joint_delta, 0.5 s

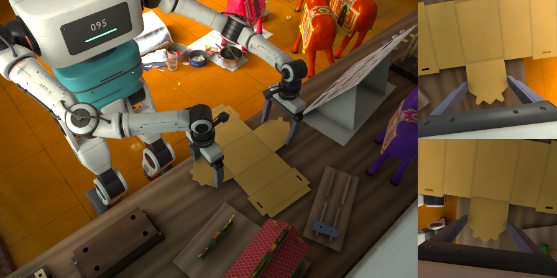R joints 67 -10 -71 50 -120 88 -30, 520 87 34, 1 8 -100, 100 -8 0, 116. L joints 52 42 -41 66 -119 96 -84, 545 388 35, 0 -7 -100, -100 8 0, 116. Torso joints 339. Base. Camera 998 -308 951, -49 41 -77, 64 77 0

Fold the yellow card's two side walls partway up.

R458634584662558483409495 L437536559659580530662495 B500500500
